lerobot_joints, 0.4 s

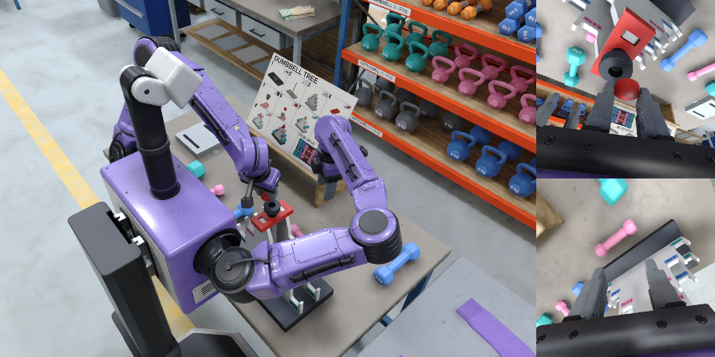R joints 114 37 78 103 -37 -108 -56, 474 -110 324, 0 0 -100, -45 -89 0, 50. L joints 156 1 75 114 -23 -86 141, 302 -54 378, 34 15 -93, -39 92 0, 30. Torso joints 820. Base. Camera -186 -661 1181, 45 56 -70, 77 -64 -1
{"right_j1.pos": 113.6, "right_j2.pos": 37.1, "right_j3.pos": 78.4, "right_j4.pos": 102.7, "right_j5.pos": -36.6, "right_j6.pos": -107.8, "right_j7.pos": -55.5, "right_grip.pos": 53, "left_j1.pos": 156.3, "left_j2.pos": 1.3, "left_j3.pos": 74.6, "left_j4.pos": 113.8, "left_j5.pos": -23.0, "left_j6.pos": -85.6, "left_j7.pos": 141.4, "left_grip.pos": 32, "t1.pos": 819.6, "forward.pos": 0.0, "left.pos": 0.0, "turn_left.pos": 0.0}

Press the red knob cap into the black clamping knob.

{"right_j1.pos": 113.7, "right_j2.pos": 37.1, "right_j3.pos": 78.4, "right_j4.pos": 102.7, "right_j5.pos": -36.5, "right_j6.pos": -107.8, "right_j7.pos": -55.5, "right_grip.pos": 53, "left_j1.pos": 154.7, "left_j2.pos": -1.0, "left_j3.pos": 75.3, "left_j4.pos": 112.2, "left_j5.pos": -25.4, "left_j6.pos": -84.3, "left_j7.pos": 140.5, "left_grip.pos": 16, "t1.pos": 818.8, "forward.pos": 0.0, "left.pos": 0.0, "turn_left.pos": 0.0}
